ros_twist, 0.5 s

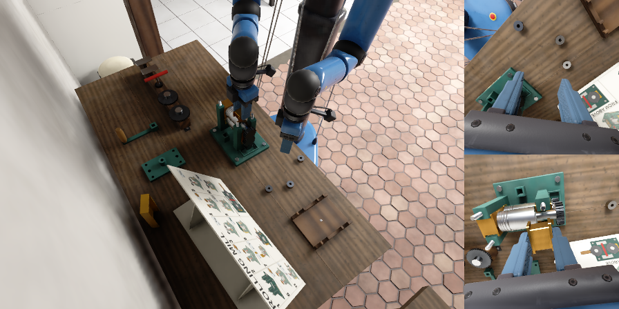R 439 39 202, 0 -1 -100, 28 96 -1, 32. L 441 214 191, 1 0 -100, 94 34 0, 53. Base. Camera 909 389 880, -41 -34 -85, -62 78 -1

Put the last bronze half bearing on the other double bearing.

right_twist: {linear: {x: -0.008, y: 0.012, z: -0.042}, angular: {x: 0.01, y: 0.00, z: -0.04}}
right_gripper: {position: 0.000}
left_twist: {linear: {x: 0.000, y: 0.000, z: 0.000}, angular: {x: 0.00, y: 0.00, z: 0.00}}
left_gripper: {position: 0.053}
cmd_vel: {linear: {x: 0.000, y: 0.000}, angular: {z: 0.000}}
